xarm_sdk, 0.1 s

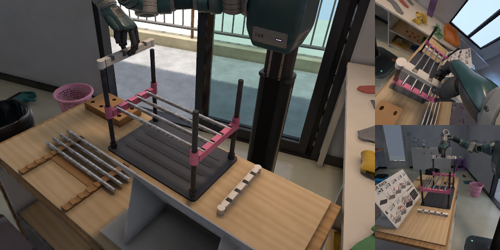R 506 -287 1137, 0 0 -100, 1 100 0, 15, tips 14 31 124, 24 61 125, 6 61 125, -10 43 56, -22 42 51. Base. Camera 1159 465 1536, -65 -50 -58, -62 79 2
arm.set_servo_cartesian([505.5, -286.8, 1136.8, 179.9, 0.0, 179.5])
arm.set_gripper_position(131)
arm.move_thumb(14.3, 31.5, 124.3)
arm.move_index(24.2, 61.0, 125.3)
arm.move_middle(6.1, 61.5, 125.3)
arm.move_ring(-9.9, 43.2, 56.1)
arm.move_little(-21.8, 41.8, 51.1)
base.move(0.0, 0.0, 0.0)

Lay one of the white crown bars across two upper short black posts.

arm.set_servo_cartesian([503.5, -287.4, 1129.1, 179.2, 0.3, 178.8])
arm.set_gripper_position(3)
arm.move_thumb(16.3, 50.4, 118.3)
arm.move_index(22.3, 53.0, 122.5)
arm.move_middle(6.0, 53.3, 122.1)
arm.move_ring(-10.0, 43.4, 56.0)
arm.move_little(-21.1, 40.9, 51.8)
base.move(-0.1, -0.2, 0.0)
